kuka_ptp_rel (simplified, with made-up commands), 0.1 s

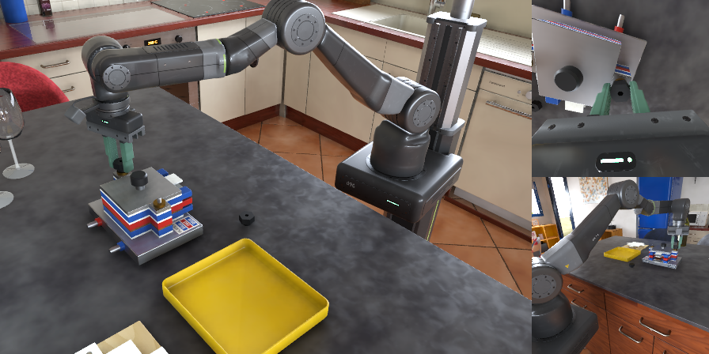R joints 22 64 26 0 90 -35, 708 -337 120, 0 0 -100, 22 -97 0, 28. Torso joints 529. Base. Camera 1164 431 628, -66 -54 -53, -65 76 4

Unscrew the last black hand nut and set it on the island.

PTP_REL {A1 0.00, A2 -0.02, A3 0.04, A4 0.02, A5 -0.05, A6 -12.43}
GRIP(0.3)
